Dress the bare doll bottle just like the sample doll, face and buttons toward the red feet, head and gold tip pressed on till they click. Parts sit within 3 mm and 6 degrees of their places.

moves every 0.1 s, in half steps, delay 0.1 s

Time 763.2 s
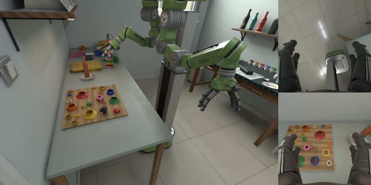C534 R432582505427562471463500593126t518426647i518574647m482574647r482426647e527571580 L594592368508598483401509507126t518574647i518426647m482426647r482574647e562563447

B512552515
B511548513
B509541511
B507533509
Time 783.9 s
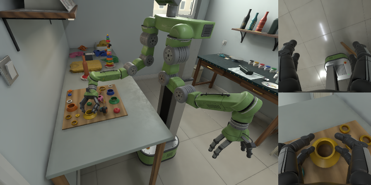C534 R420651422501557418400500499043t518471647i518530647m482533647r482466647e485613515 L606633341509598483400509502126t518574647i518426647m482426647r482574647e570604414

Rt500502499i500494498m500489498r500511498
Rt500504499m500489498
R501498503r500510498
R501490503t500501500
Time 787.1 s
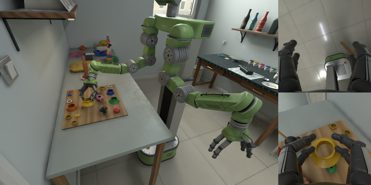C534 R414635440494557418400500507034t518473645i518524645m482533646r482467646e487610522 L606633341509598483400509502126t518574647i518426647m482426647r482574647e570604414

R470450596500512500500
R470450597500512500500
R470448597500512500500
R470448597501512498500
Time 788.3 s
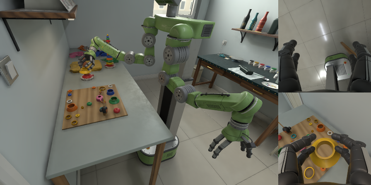C534 R394603500472557423406500535034t518473645i518524645m482533646r482467646e483597541 L606633341509598483400509502126t518574647i518426647m482426647r482574647e570604414

R468454596502518501500
R468456596500520500500
R465458597500522500500
R463460596500524500500
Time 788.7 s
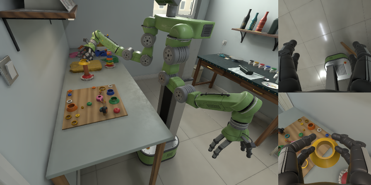C534 R386594521462557427412501547034t518473645i518524645m482533646r482467646e478591548 L606633341509598483400509502126t518574647i518426647m482426647r482574647e570604414

R464464599500524500500e478478536
R463474601502520501500e474480538
R461488600502516501500e472482542
R462502595501512503500
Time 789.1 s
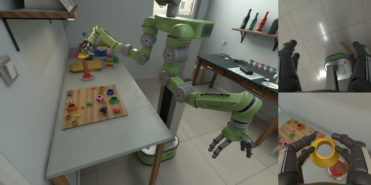C534 R378588542452558434419501559034t518473645i518524645m482533646r482467646e473585556 L606633341509598483400509502126t518574647i518426647m482426647r482574647e570604414

R465512588499508502500
R474516568500506500500
R484514546
R493506521
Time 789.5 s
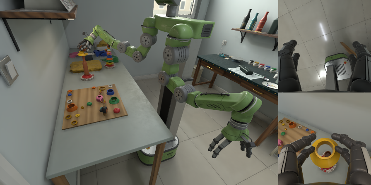C534 R371590557449557436422501563034t518473645i518524645m482533646r482467646e467581565 L606633341509598483400509502126t518574647i518426647m482426647r482574647e570604414

hold
hold
hold
hold
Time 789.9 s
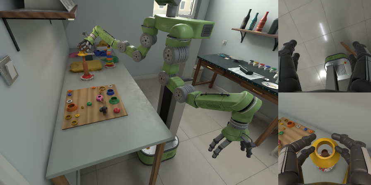C534 R370591560448557437423501563034t518473645i518524645m482533646r482467646e466581566 L606633341509598483400509502126t518574647i518426647m482426647r482574647e570604414

R503500499
hold
hold
R503498499
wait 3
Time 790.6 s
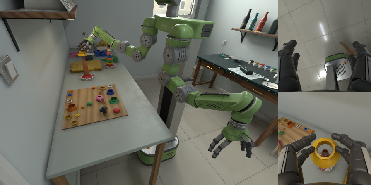C534 R370591560448557437423500564034t518473645i518524645m482533646r482467646e467581566 L606633341509598483400509502126t518574647i518426647m482426647r482574647e570604414

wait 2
R504500502
R504514502
R504532502
R504552502
R504564502
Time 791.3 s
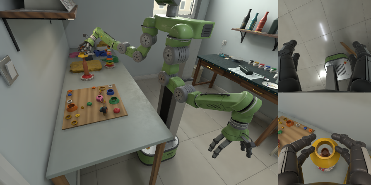C534 R370596560448557437423500564034t518473645i518524645m482533646r482467646e467583566 L606633341509598483400509502126t518574647i518426647m482426647r482574647e570604414

R502558501
R502546501
R503534499
R504528500
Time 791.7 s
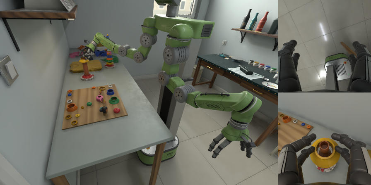C534 R370608560448557436423501563034t518473645i518524645m482533646r482467646e469589565 L606633341509598483400509502126t518574647i518426647m482426647r482574647e570604414

R504526500
R502528501
R502536501
R502544501
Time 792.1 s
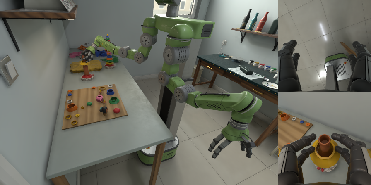C534 R370614560448557437423500564034t518473645i518524645m482533646r482467646e470592565 L606633341509598483400509502126t518574647i518426647m482426647r482574647e570604414

R502558501
R502564501
R503568499
R504566500
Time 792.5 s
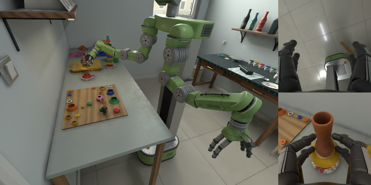C534 R370627560448557436423501563034t518473645i518524645m482533646r482467646e470597564 L606633341509598483400509502126t518574647i518426647m482426647r482574647e570604414

R504562502
R502554501m500490498
R502538501t500496500i500505500m500495499r500505499
R502524501t500489501i500513501m500503500r500496500
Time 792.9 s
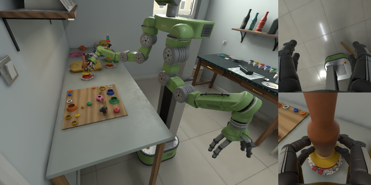C534 R370640560448557436423501563034t518473645i518524645m482533646r482467646e471602564 L606633341509598483400509502126t518574647i518426647m482426647r482574647e570604414

R502510501t500484501i500519501m500509500r500490500
Rt500487501i500516501m500510500r500489500
hold
Rr500497500
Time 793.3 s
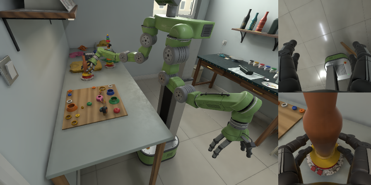C534 R370642560448557437423500564067t518458646i518541646m482541646r482458646e471603564 L606633341509598483400509502126t518574647i518426647m482426647r482574647e570604414

R504498502
R510488510
R521476520
R533464527500502500500
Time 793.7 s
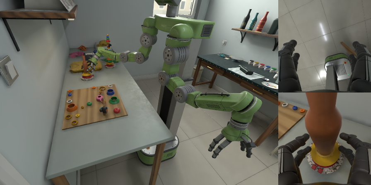C534 R371640561448557437423500564071t518457647i518543646m482544646r482456646e471603564 L606633341509598483400509502126t518574647i518426647m482426647r482574647e570604414

R548458529500506500500t500501500i500499500m500499500r500501500
R569458520500512500500t500504500i500493500m500493500r500506500
R588458505500520500500t500502500i500498500m500498500r500502500
R588458480499520502500t500504500i500494500m500494500r500506500e594530449
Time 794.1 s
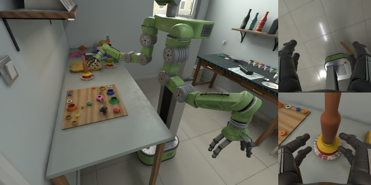C534 R381633566445558440426500568068t518458647i518542646m482542646r482458646e480604563 L606633341509598483400509502126t518574647i518426647m482426647r482574647e570604414

R576460457499516502500t500499500i500502500m500502500r500499500e582526447
R548464428
R521468407498498499500
R506470398498492499500
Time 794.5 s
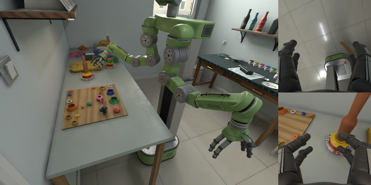C534 R396624555437557447435499576066t518459647i518540646m482541646r482460646e498609552 L607633341509598483400509501126t518574647i518426647m482426647r482574647e570604414

R501472394498492499500
R500470393498492499500
R500470393500492500500
R499468394500492500500
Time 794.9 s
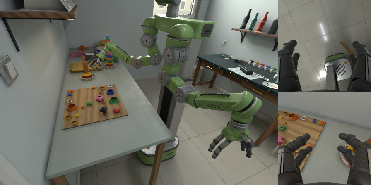C534 R396618533440558444432499573067t518459647i518541646m482542646r482459646e502609545 L606633341509598483400509502126t518574647i518426647m482426647r482574647e570604414

R500470393498492499500
R499468394497492501500
R500470395499492502500
R503472394499492502500
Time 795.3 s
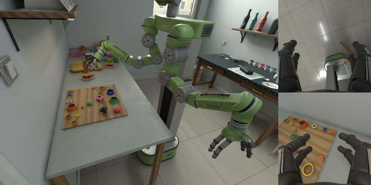C534 R396612509443558441428500569067t518459647i518541646m482542646r482459646e502607540 L606633341509598483400509502126t518574647i518426647m482426647r482574647e570604414

R506472394500492500500
R512476395498494499500
R521484395497496501500
R535494398499498502500
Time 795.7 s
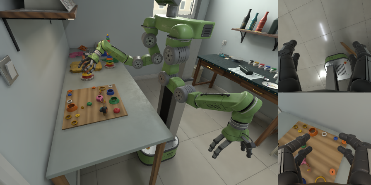C534 R398607486446558439425500566067t518459647i518541646m482542646r482459646e499605535 L606633341509598483400509502126t518574647i518426647m482426647r482574647e570604414

R547504405
R564518416500502500500
R576532432498506499500
R588544452497508501500
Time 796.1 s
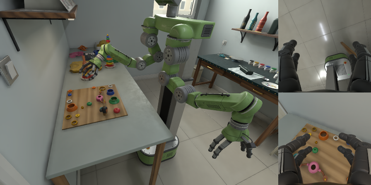C534 R407608468446558439425499566067t518459647i518541646m482542646r482459646e505607531 L606633340509598483400509502126t518574647i518426647m482426647r482574647e570604414

R592552469499510502500
R595556486500512500500
R593560496498512499500
R593564505498512499500
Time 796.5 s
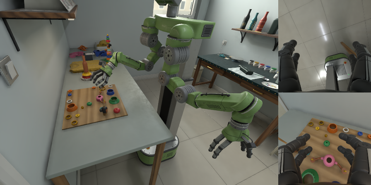C534 R428620461440557444432499573067t518459647i518541646m482542646r482459646e521612537 L606633341509598483400509502126t518574647i518426647m482426647r482574647e570604414

R590566511500512500500
R585562512500512500500
R577556513500512500500
R559544509500510500500
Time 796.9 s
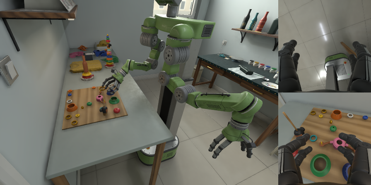C534 R447633462435557450439499579067t518459647i518541646m482542646r482459646e533613552 L606633341509598483400509502126t518574647i518426647m482426647r482574647e570604414

R537530507500506500500
R519516503
hold
hold
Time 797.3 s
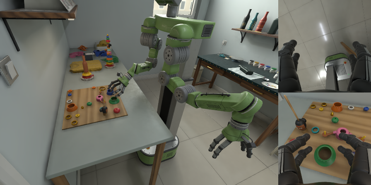C534 R454639464433557452442499581067t518459647i518541646m482542646r482459646e533613560 L606633341509598483400509502126t518574647i518426647m482426647r482574647e570604414

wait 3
R498500504
hold
R498500504
hold
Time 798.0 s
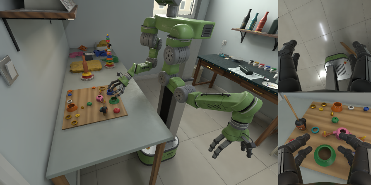C534 R454639464433557452442499581067t518459647i518541646m482542646r482459646e533613560 L606633341509598483400509502126t518574647i518426647m482426647r482574647e570604414

hold
R499512502e498512499 Le500498500
R500524500498502499500
R500538500
R502544501
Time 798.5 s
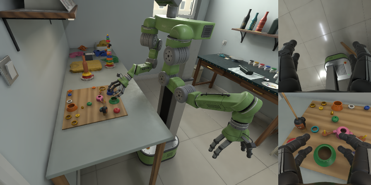C534 R454641464433557453442500582067t518459647i518541646m482542646r482459646e533615560 L606633341508598483400509502126t518574647i518426647m482426647r482574647e570604414

R502538501
R499528502t500503500i500497500m500497500r500503500
R499522502t500508500i500491500m500491500r500508500
R499516502t500512500i500488500m500488500r500512500
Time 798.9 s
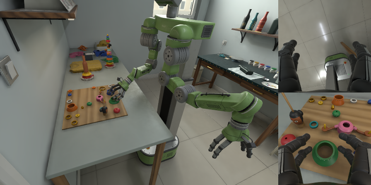C534 R454649463433557453442500582066t518459647i518541646m482541646r482459646e533617560 L606633341508598483400509502126t518574647i518426647m482426647r482574647e570604414

R501508503t500512500i500488500m500488500r500512500
R501504503t500502500i500496500m500496500r500504500
Rt500502499i500494499m500492499r500508499
Rt500503498i500493498m500489497r500511497
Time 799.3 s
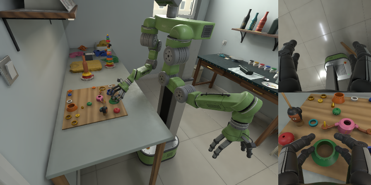C534 R454651463433557453442500582042t518471647i518529646m482534647r482467647e534617561 L606633341508598483400509502126t518574647i518426647m482426647r482574647e570604414

hold
R499500502m500489498
R499490502t500501500
R501478503
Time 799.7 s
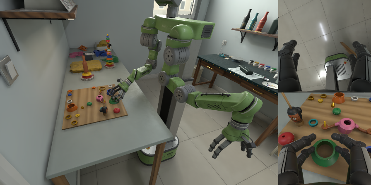C534 R454651463433557453442500582034t518474645i518523644m482533646r482467646e534618560 L606633341509598483400509502126t518574647i518426647m482426647r482574647e570604414

R499466502
R499464502
R499476502
R499492502
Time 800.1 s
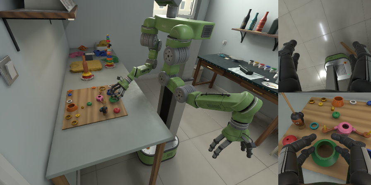C534 R454646463433557453442500582033t518474645i518523644m482534646r482467646e533616560 L606633341509598483400509502126t518574647i518426647m482426647r482574647e570604414

hold
hold
hold
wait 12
R499496502e500488500
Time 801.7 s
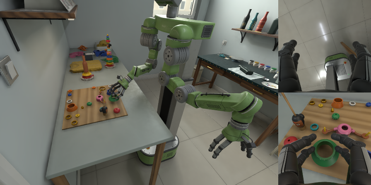C534 R454644463433557453442500582033t518474645i518523644m482534646r482467646e533616560 L606633341509598483400509502126t518574647i518426647m482426647r482574647e570604414

R491486504500504500500e499496493 Le499494502
R479474509500510500500
R462454516500518500500
R448434520498524499500
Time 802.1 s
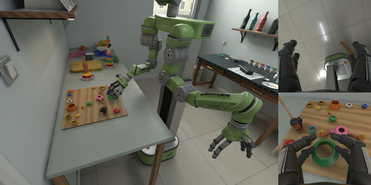C534 R452642464432557455445500583033t518474645i518523644m482534646r482467646e533616559 L606633341508598484400509502126t518574647i518426647m482426647r482574647e570603414

R439424524500528500500
R435420526500528500500
R432418529500526500500
R431420535500522500500
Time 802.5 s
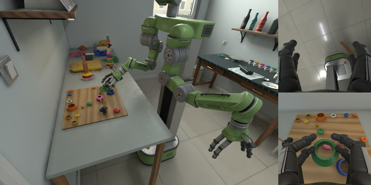C534 R440627469425557468461501592033t518474645i518523644m482534646r482467646e529614549 L606633341509598483400509502126t518574647i518426647m482426647r482574647e570603414

R430422541500518500500
R431426547500514500500
R431430551
R432434554
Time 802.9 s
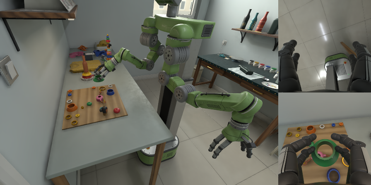C534 R423609479421558479474501597033t518474645i518523644m482534646r482467646e522611539 L606633341509598483400509502126t518574647i518426647m482426647r482574647e570603414

R431438560502498501500
R430440565502494501500
R431444567500490500500
R431448572499486502500
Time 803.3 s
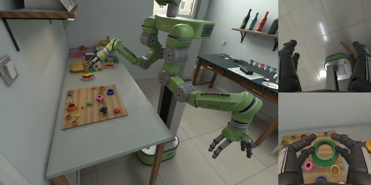C534 R408596491422558477471500596033t518474645i518523644m482534646r482467646e514606534 L606633341508598483400509502126t518574647i518426647m482426647r482574647e570603414

R431452576499482502500
R433458580500482500500
R437464586500482500500
R439472590499482502500
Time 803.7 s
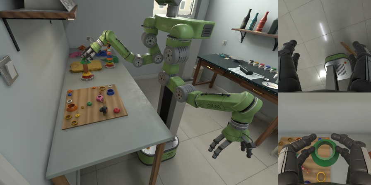C534 R393586506426558467459500591033t518474645i518523644m482534646r482467646e500601534 L606633340508598483400509502126t518574647i518426647m482426647r482574647e570603414

R442480594499484502500
R446486598500486500500
R451496601500488500500
R456506601499490502500
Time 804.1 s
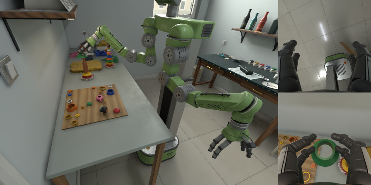C534 R383583523430558458449501586033t518474645i518523644m482534646r482467646e487594542 L606633341508598483400509502126t518574647i518426647m482426647r482574647e570603414

R462514602499492502500
R467520603502494501500
R472526597502496501500
R479528589
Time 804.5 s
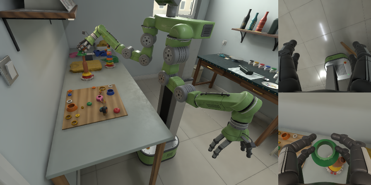C534 R373586547433558453443500582033t518474645i518523644m482534646r482467646e478589552 L606633341509598483400509502126t518574647i518426647m482426647r482574647e570603414

R486522567499500502500
R491514545
R497506521
Re477542513
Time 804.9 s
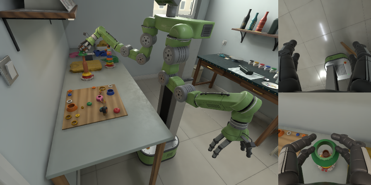C534 R370591560434557452442501581033t518474645i518523644m482534646r482467646e474588560 L606633341509598483400509502126t518574647i518426647m482426647r482574647e570603414

hold
hold
R502498501
hold
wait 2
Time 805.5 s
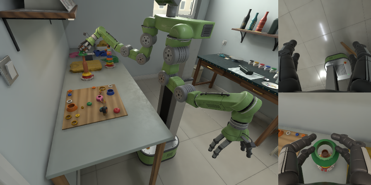C534 R369591560433557453442500582033t518474645i518523644m482534646r482467646e474588560 L606633341509598483400509502126t518574647i518426647m482426647r482574647e570603414

hold
R504512500
R504528500
R504546502
R502556501
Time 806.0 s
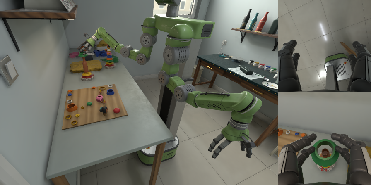C534 R370594560433558453442500582033t518474645i518523644m482534646r482467646e475590560 L606633341509598483400509502126t518574647i518426647m482426647r482574647e570603414

R502556501
R502550501
R504538502
R504528502
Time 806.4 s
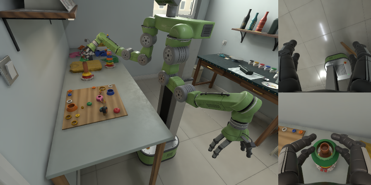C534 R370606560433557453442500582033t518474645i518523644m482534646r482467646e477595558 L606633341509598483400509502126t518574647i518426647m482426647r482574647e570603414

R502524501
R502524501
R503526499
R502530501
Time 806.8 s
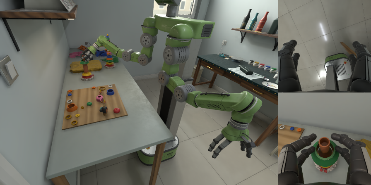C534 R370612560433557453442500582033t518474645i518523644m482534646r482467646e478598558 L606633341509598483400509502126t518574647i518426647m482426647r482574647e570603414

R502540501
R502552501
R502560501
R502560501
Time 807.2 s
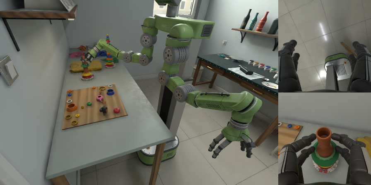C534 R370621560433558453442501582033t518474645i518523644m482534646r482467646e479602557 L606633341509598483400509502126t518574647i518426647m482426647r482574647e570603414

R504556502
R504546502i500501500
R502532501t500496501i500505501m500494499r500505499
R503520499t500488501i500514502m500503500r500496500
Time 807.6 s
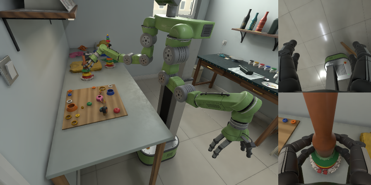C534 R370631560433557452442501582033t518474645i518523644m482534646r482467646e480606557 L606633341509598483400509502126t518574647i518426647m482426647r482574647e570603414

R503508499t500484501i500519502m500509500r500490500
Rt500486501i500517502m500510501r500489501
Ri500510500m500508500
Rt500497500r500496500
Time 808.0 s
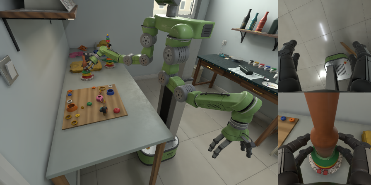C534 R370635560433557453442500582064t518459646i518539647m482540647r482460646e481607557 L606633341509598483400509502126t518574647i518426647m482426647r482574647e570603414

Rm500501500
hold
hold
R504498502
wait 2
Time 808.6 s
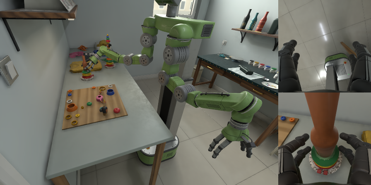C534 R370635560433557453442500582071t518456646i518543646m482544647r482456646e481607557 L606633341509598483400509502126t518574647i518426647m482426647r482574647e570603414

hold
R512492507
R527484517
R543478521
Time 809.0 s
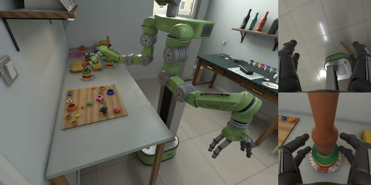C534 R372634561433557453442500582071t518456646i518543646m482544647r482456646e482607557 L606633341509598483400509502126t518574647i518426647m482426647r482574647e570603414

R558476518500502500500t500502500i500498500m500498499r500502500
R573478499500504500500t500504500i500494500m500495499r500506500
R583482473500506500500t500502500i500498500m500498500r500502500
R574488445
